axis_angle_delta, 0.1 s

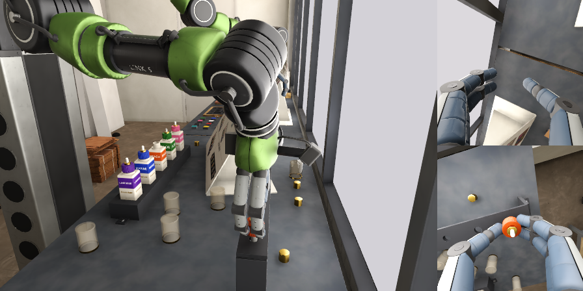R 527 -323 129, -1 -7 -100, -17 -98 7, 19, tips 0 -18 144, 12 18 146, -12 18 146. L 554 558 180, 34 -1 -94, -93 -17 -34, 40, tips 0 29 146, 12 -28 147, -12 -28 147. Base. Camera 550 -711 377, -18 93 -32, 98 18 -2

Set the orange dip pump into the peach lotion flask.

right position: 0.0 0.0 5.3; rotation: -0.31 0.94 -0.15 0.1; gripper: 0.4; thumb: 0.0 1.1 -0.4; index: 0.0 -0.8 -0.3; middle: 0.0 -1.1 -0.4
left position: 0.0 0.0 0.0; rotation: -0.89 -0.44 0.11 0.1; gripper: 4.0; thumb: 0.0 0.0 0.0; index: 0.0 0.0 0.0; middle: 0.0 0.0 0.1
base: 0.0 0.0 0.0
